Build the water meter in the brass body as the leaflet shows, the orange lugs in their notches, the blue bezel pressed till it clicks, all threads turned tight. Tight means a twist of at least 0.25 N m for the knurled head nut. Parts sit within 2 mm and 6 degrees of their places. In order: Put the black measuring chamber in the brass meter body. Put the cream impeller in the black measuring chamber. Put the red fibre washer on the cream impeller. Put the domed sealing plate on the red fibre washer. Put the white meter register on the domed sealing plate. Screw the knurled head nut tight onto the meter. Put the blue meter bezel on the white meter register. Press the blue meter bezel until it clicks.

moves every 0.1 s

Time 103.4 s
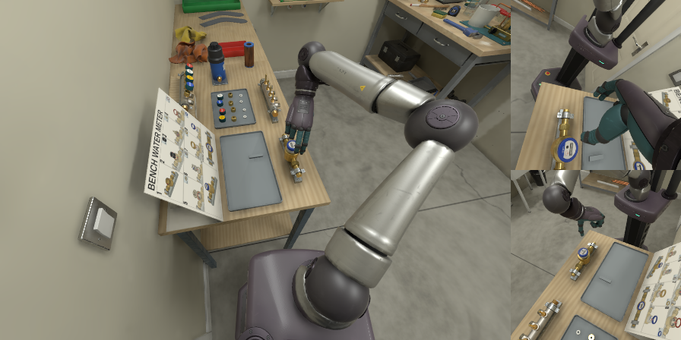C555 R537623365500600498479499402076t515501625i524592625m506592626r490540566l478539559e583565319

hold
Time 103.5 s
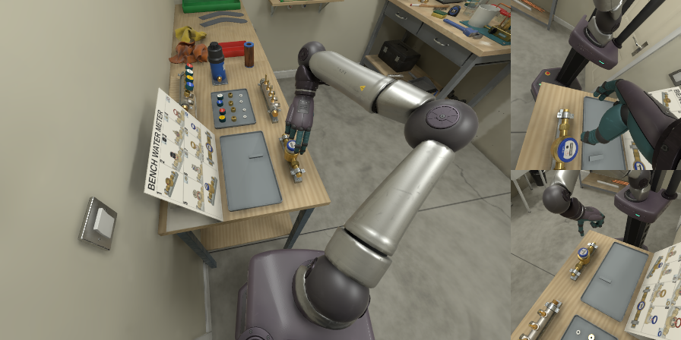C555 R537623365500600498479499402076t515501625i524592625m506592626r490540566l478539559e583565319

done
